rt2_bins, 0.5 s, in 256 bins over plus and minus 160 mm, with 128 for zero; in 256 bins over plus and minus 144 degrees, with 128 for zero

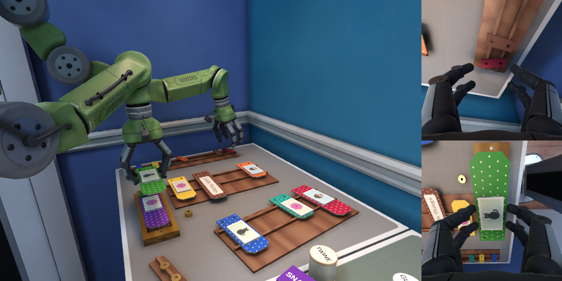R 275 -30 108, 0 0 -100, -99 15 -1, 53, tips 18 -35 147, 18 34 146, -18 34 147, -18 -35 147. L 668 186 62, 20 2 -98, -12 99 0, 64, tips 18 40 146, 18 -40 147, -18 -39 146, -18 39 146. Base. Camera 127 -638 386, 46 83 -31, 87 -50 -5

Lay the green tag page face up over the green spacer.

0 127 128 125 128 128 128 178 128 128 128 128 128 128 128 128 128 128 128 128 135 131 121 128 128 130 124 128 128 128 128 128 128 128 128 128 128 128 128 128 128 128
